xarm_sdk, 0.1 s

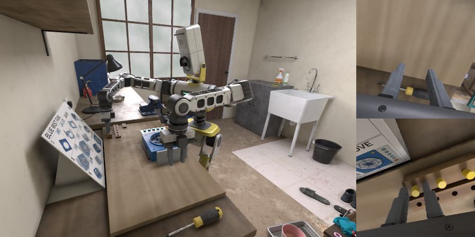R 474 -327 71, 0 0 -100, -62 -79 0, 25. L 567 241 151, 1 0 -100, -86 50 0, 37. Base. Camera 990 535 514, -77 -53 -36, -58 82 3
right.set_servo_cartesian([474.4, -327.1, 71.2, 179.8, 0.0, -38.0])
right.set_gripper_position(190)
left.set_servo_cartesian([566.8, 241.3, 151.3, -179.7, 0.1, -120.2])
left.set_gripper_position(284)
base.move(0.0, 0.0, 0.0)

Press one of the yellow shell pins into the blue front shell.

right.set_servo_cartesian([474.5, -326.9, 71.4, 179.9, 0.0, -38.0])
